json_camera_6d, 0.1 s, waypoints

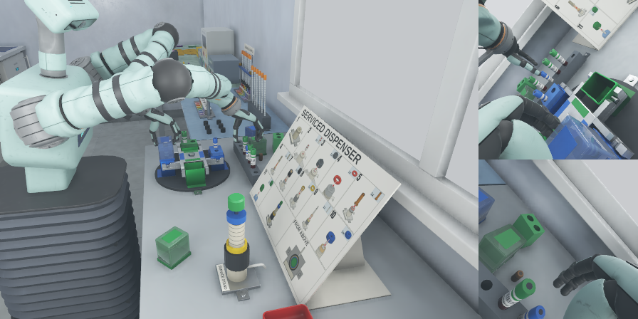R 25 -69 1098, 1 89 45, 97 -11 20, 57, tips 12 4 105, 18 74 105, 3 74 105. L -231 -55 1055, 1 87 49, -98 11 -19, 40, tips 13 -10 104, 17 -63 105, 3 -63 105. Base. Camera 544, -1 -89 -45
{"right": {"position": [0.025, -0.069, 1.098], "rotation": [-0.232, -0.439, 0.868, 0.973, -0.110, 0.204], "gripper": 0.057, "thumb": [0.012, 0.004, 0.105], "index": [0.018, 0.074, 0.105], "middle": [0.003, 0.074, 0.105]}, "left": {"position": [-0.231, -0.055, 1.055], "rotation": [0.222, 0.472, -0.853, -0.975, 0.114, -0.190], "gripper": 0.040, "thumb": [0.013, -0.010, 0.104], "index": [0.017, -0.063, 0.105], "middle": [0.003, -0.063, 0.105]}, "base": [0.000, 0.000, 0.000]}

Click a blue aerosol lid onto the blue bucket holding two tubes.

{"right": {"position": [0.027, -0.068, 1.098], "rotation": [-0.219, -0.436, 0.873, 0.976, -0.098, 0.196], "gripper": 0.057, "thumb": [0.012, 0.004, 0.105], "index": [0.018, 0.074, 0.105], "middle": [0.003, 0.074, 0.105]}, "left": {"position": [-0.232, -0.047, 1.060], "rotation": [0.221, 0.464, -0.858, -0.975, 0.107, -0.193], "gripper": 0.025, "thumb": [0.015, -0.046, 0.094], "index": [0.017, -0.039, 0.098], "middle": [0.004, -0.049, 0.102]}, "base": [0.000, 0.000, -0.001]}
